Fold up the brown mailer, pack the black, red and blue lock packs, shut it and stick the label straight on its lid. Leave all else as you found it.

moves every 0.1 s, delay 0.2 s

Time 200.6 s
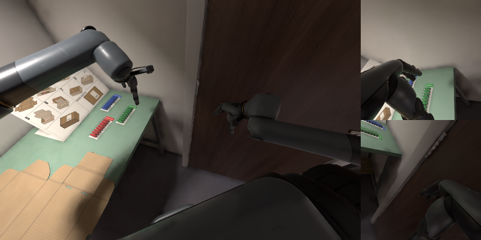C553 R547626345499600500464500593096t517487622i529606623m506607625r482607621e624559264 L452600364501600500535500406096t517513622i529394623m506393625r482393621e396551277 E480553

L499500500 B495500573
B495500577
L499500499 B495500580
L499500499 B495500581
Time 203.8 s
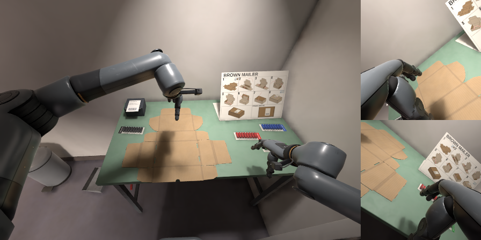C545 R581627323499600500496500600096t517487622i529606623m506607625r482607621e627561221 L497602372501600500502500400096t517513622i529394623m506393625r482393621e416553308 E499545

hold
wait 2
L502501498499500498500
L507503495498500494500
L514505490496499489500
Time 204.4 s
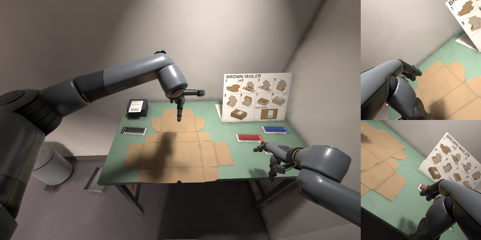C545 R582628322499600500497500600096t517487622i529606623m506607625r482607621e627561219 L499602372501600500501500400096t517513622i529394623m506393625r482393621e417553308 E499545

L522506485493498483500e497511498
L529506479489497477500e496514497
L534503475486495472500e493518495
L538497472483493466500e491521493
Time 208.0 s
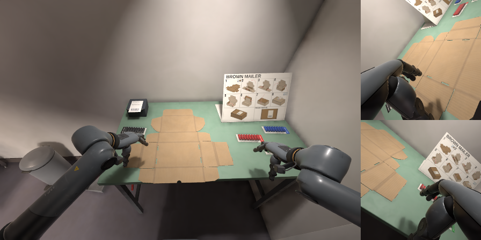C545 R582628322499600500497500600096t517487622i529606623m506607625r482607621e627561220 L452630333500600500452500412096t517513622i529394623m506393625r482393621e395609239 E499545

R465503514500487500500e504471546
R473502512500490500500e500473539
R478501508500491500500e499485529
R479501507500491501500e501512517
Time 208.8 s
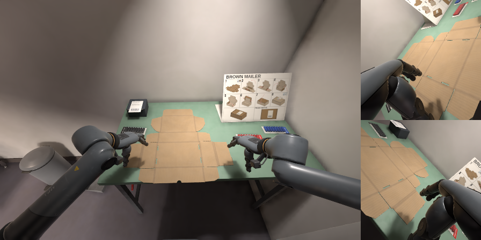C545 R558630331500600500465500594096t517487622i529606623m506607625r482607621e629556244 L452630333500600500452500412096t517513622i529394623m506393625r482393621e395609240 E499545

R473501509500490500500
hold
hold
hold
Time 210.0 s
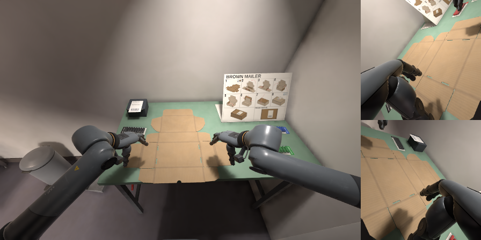C545 R544630336500600500448500585096t517487622i529606623m506607625r482607621e625573256 L452630333500600500452500412096t517513622i529394623m506393625r482393621e395609240 E499545

Lm500507500r500502500
Lm500533495r502520501
Li500501500m500555474r504551488
Lm500550458r505561459
Lm500527462r503542448
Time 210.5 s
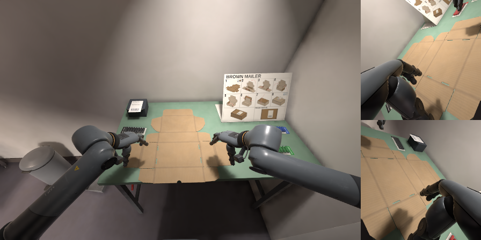C545 R544630336500600500448500585096t517487622i529606623m506607625r482607621e625573256 L452630333500600500452500412091t517513622i529394624m506416622r483407622e395609240 E499545

Lr500514461
Lm500503492r500499486
Lm500501494r500499495
R498501503 L501501499t500497501i499508502m500500496r500500498
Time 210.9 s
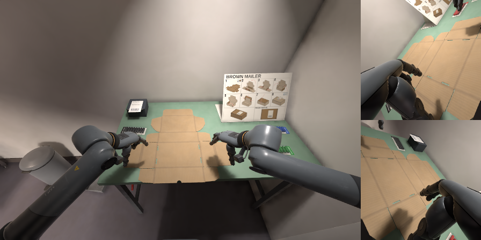C545 R544630336500600500448500585096t517487622i529606623m506607625r482607621e625573256 L452630333500600500452500412071t517513622i529395624m506456580r487460569e395609240 E499545

R487509515501501500500 L507503495502497499500t500492502i499513502
R476518529501502501500 L513505491505494499500t500488501i499515498
R470523534 L515509494506493499500t500490501i499511495
R468523535501501500500 L515513498506492498500t500490498i500509491
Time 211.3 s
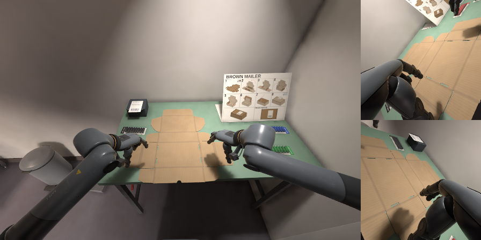C545 R540633340500600500449500586096t517487622i529606623m506607625r482607621e623577259 L454631332501600502455503411060t517508623i528406625m506456575r487459567e395609239 E499545

R468523535501502500500 L516515499506492498500t500489491
R469523535501502500500 L517515498506493499500t500489492i500502499
R470522535501502500500 L518514496506493499500t500489500i499509497m500500498r500500498
R470522535502502501500 L519513493506493498500t500502500i500501497m500500499r500501500
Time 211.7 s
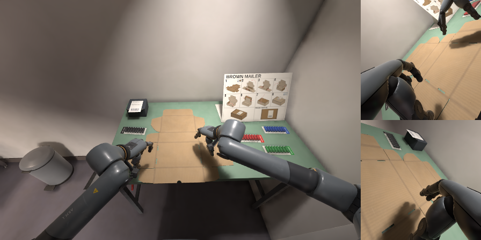C545 R527643356499600500451500587096t517487622i529606623m506607625r482607621e610593273 L461637331502599512466512407038t517492619i527418616m506456575r487460567e402614232 E499545

R470523535502502501500 L520513490506493498500t500500498i500499500m500500501r500501500
R472522532502502500500 L520511488506493499500t501494496i500504501m500500499r500500499
R482521520 L519510486506492499500t500502497i500498499m500500501r500499500
R494520506 L519508484506492498500t500501501i500500499m500501500
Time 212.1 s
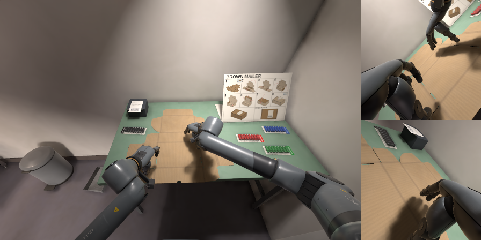C545 R513653371499600501454499589096t517487622i529606623m506607625r482607621e593601285 L469642328502598521477521405034t517488617i527419616m506456575r487460566e411619224 E499545

R501516500 L519505481506493499500t500496500i500505498m500500498r500500498
R502512498501500501500 L518503480507493499500t500501500i500499500m500499500r500500501
R501508496e502501497 L516502480506493498500t500497498i500502499m500500499r500500499
R501507494 L512500481506493498500t500504497i501494500m500500502r500500502
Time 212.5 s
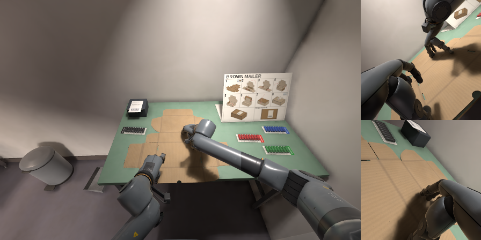C545 R510660375499600503454497589096t517487622i529606623m506607624r482607621e585604288 L477645322501595530489530405028t518485616i526424614m506456573r487460565e422621213 E499545

R501507491 L506502484506494499500r500500501
R501506487 L502506486505495499500e502491481
R501506486m500497501 L504514489505496499500
R501506487t502498499 L506521493505497499500
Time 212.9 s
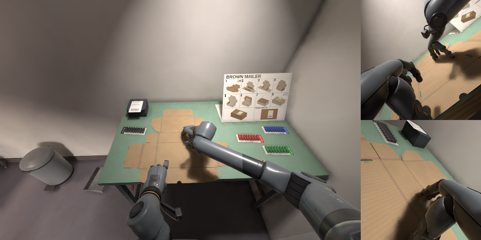C545 R510661372499600503454496589096t515489622i529606623m506609624r482607621e586604287 L481646314500592538499538408034t518488613i527419614m506456575r487460567e430618201 E499545

R501507490t503497499m500497501 L505525498504498500500
R501507494 L502528501503499500500
R501509497m500497501 L500528503502500500500
R501510499t503497499m500496501 L499526503502500500500
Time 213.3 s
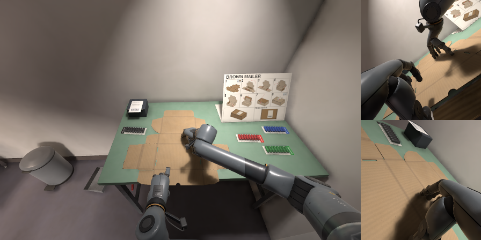C545 R510660369499600504454496589096t516488622i529606623m506609624r482607621e588605284 L483655312498589545503545411035t518489613i527418614m506456575r487460567e431616197 E499545

L499516502
R502510498
Rt503499500
Rt503500500m500497501 L500500501
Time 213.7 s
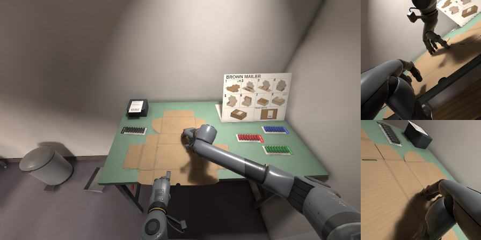C545 R510661369499600504454496589096t516486621i529606623m506607624r482607621e588605284 L483664313498588547503547412035t518489613i527418614m506456575r487460567e430618200 E499545

hold
R502510498499501500500t503501500
Rt504503501
Rt504505502 L500500502
Rt504506502
Rt504507503
Rt504508503
Rt504508502
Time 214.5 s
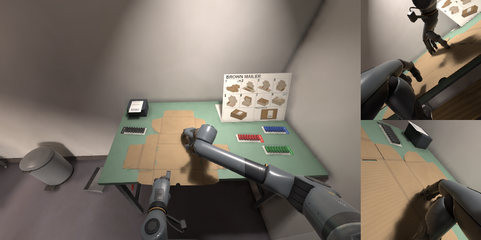C545 R510661369498600504454496589096t517486621i529606623m506607624r482607621e588605285 L483664313498588547503547412035t518489613i527418614m506456575r487460567e430618200 E499545

hold
Rm500496502
Rt504506502
Rt504504501
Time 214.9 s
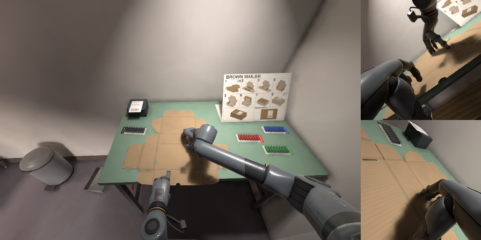C545 R510661369499600504454496589096t517487622i529606623m506608624r482607621e588605285 L483664313498588547503547412035t518489613i527418614m506456575r487460567e430618201 E499545

R501511499t503503500m500495501
Rm500495501
hold
Rt503505501
Rm500494501
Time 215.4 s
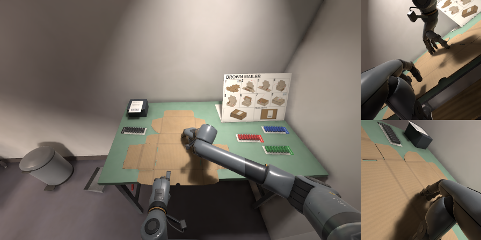C545 R510660369499600504454496588096t517487621i529606623m506608625r482607621e588605285 L483664313498588547503547412035t518489613i527418614m506456575r487460567e430618201 E499545

hold
hold
hold
Rm500493501
hold
hold
hold
hold
Rm500492502
hold
hold
hold
Rm500491501
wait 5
Rm500493502
L500501502
R500505499499502500500 L498504507500501500500
R498498500498502500500 L496508515500502500500
R497495505 L496509520
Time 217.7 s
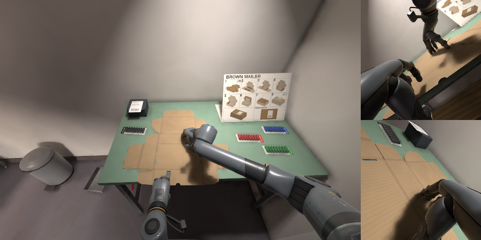C545 R510660369499600504454496589096t517487621i529606623m506607625r482607621e588605285 L483664313498588547503547412035t518489613i527418614m506456575r487460567e430618201 E499545

R499496511t499499501 L498506520
R500501510500501500500t497497500m500504499 L500502517
R500506504t497497500m500506499 L500499516
R500509501t498497499m500506499 L500498511
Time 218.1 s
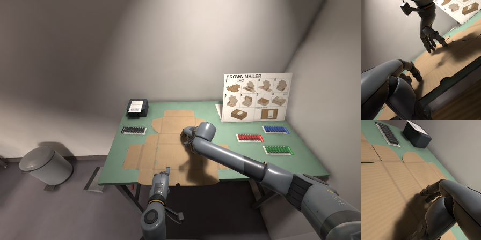C545 R509659370499600502455498589095t520491622i529606623m506600626r482607621e587604286 L482667320499588547502547412035t518489613i527418614m506456575r487460567e430620205 E499545

R501511499501500500500m500505499 L500497504
R501511499m500506499 L500493501499500500500
Rm500506499 L500489501497500500500
R502511500t501500500m500504500 L500485502496500500500
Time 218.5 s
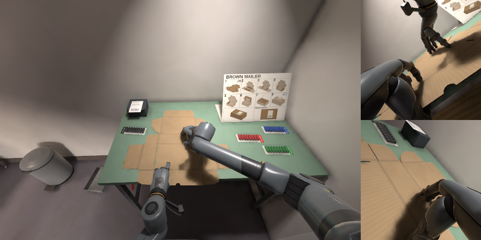C545 R509660373498600505456495590096t517487622i529606623m506603625r482607621e586605286 L482666325499588547502547412036t517489613i527418614m506456575r487460567e431622209 E499545

R502512499 L501481503497500500500
L501480505500500500500t499500500
R503513498 L500480507504500500500e497501503
Rt502503501 L500480510504500500500
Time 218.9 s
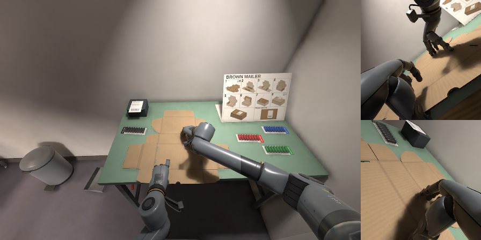C545 R509661373499600504456496590096t516485621i529606623m506609624r482607621e585605287 L482660325499590543502543410036t518490613i527418614m506456575r487460567e433622209 E499545

Rm500499500 L500479514503500500500
Rt503504501m500498500 L500480519503500500500t500497499
Rm500497500 L501484523
Rm500496501 L501488525501499500500t501496499
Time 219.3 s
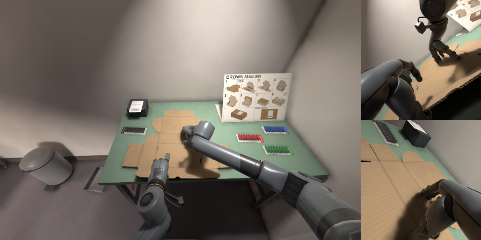C545 R509660373499600502456498590096t516485621i529606623m506611624r482607621e585604288 L482651328499588548501548412038t516492614i527418614m506456575r487460567e432623211 E499545

Rt502500500m500495501 L501491525
R503513497500500501500t502498500 L501495523t502496498
R503514497499500500500t502496499m500494502 L501498520
Rm500493502 L501500518502500500500
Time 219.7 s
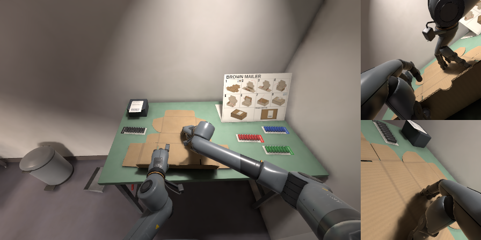C545 R509660373499600503456497590096t516487620i529606623m506611624r482607621e585605287 L482646337499587550502550413037t516491613i527418614m506456575r487460567e434625218 E499545

L500502517504500500500t501497499
R503513497m500492502 L499504517504500500500
Rm500491502 L499506517503500500500e498502512
R503513497497501499500 L500508516e494501516
